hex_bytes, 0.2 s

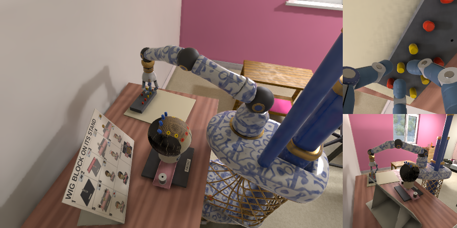R -119 754 950, 1 100 0, -92 1 40, 22, tips 0 -19 147, 16 10 147, -16 9 146. Base. Camera 823, 2 71 70, 100 -2 0

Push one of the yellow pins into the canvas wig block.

7E381688F800800800D81800800800800800800800800800800800800
